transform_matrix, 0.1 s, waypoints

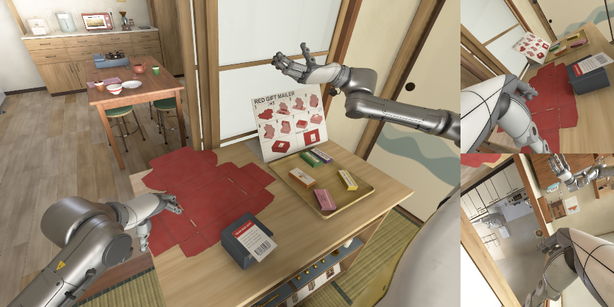R 637 -310 500, 86 18 48, -10 98 -19, 104, tips 9 -10 133, 25 112 135, 6 113 135, -11 113 131. L 511 201 162, 8 -15 -99, -46 87 -17, 104, tips 9 10 133, 25 -112 135, 6 -113 135, -11 -113 131. Base. Camera 130 242 667, 66 -44 -60, -54 -84 1
right matrix: 0.508 -0.101 0.855 0.637 -0.114 0.976 0.183 -0.310 -0.853 -0.191 0.485 0.500; gripper: 0.104; thumb: 0.009 -0.010 0.133; index: 0.025 0.112 0.135; middle: 0.006 0.113 0.135; ring: -0.011 0.113 0.131
left matrix: -0.884 -0.461 0.081 0.511 -0.468 0.871 -0.150 0.201 -0.001 -0.171 -0.985 0.162; gripper: 0.104; thumb: 0.009 0.010 0.133; index: 0.025 -0.112 0.135; middle: 0.006 -0.113 0.135; ring: -0.011 -0.113 0.131
base: 0.000 0.000 0.000

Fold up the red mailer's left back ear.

right matrix: -0.187 -0.077 0.979 0.653 0.156 0.982 0.107 -0.314 -0.970 0.172 -0.171 0.369; middle: 0.007 0.113 0.135
left matrix: -0.885 -0.458 0.086 0.512 -0.466 0.872 -0.152 0.201 -0.006 -0.174 -0.985 0.162
base: 0.000 -0.001 0.000
